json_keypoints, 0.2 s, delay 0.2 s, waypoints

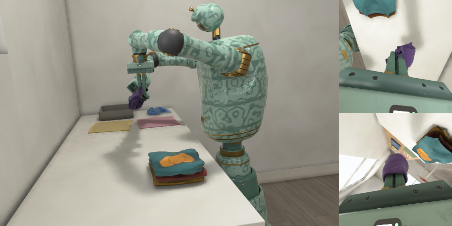R 475 59 1062, 22 92 -33, -62 -13 -77, 3. L 443 85 1115, 1 1 -100, 97 -25 1, 5. Base. Camera 506 1372 1282, -13 -97 -22, -99 15 -6
{"right": {"points": [449.4, -51.3, 1100.9, 482.5, 60.6, 1070.7, 468.0, 57.6, 1052.6]}, "left": {"points": [441.5, 83.5, 1234.7, 454.9, 81.4, 1114.8, 430.7, 87.6, 1114.6]}, "base": [0.0, 0.0, 0.000]}

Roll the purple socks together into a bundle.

{"right": {"points": [449.8, -51.5, 1101.4, 482.6, 59.9, 1069.6, 469.1, 57.6, 1054.3]}, "left": {"points": [436.2, 83.5, 1225.3, 446.6, 82.2, 1105.4, 427.1, 87.1, 1105.3]}, "base": [0.0, -0.5, 0.000]}
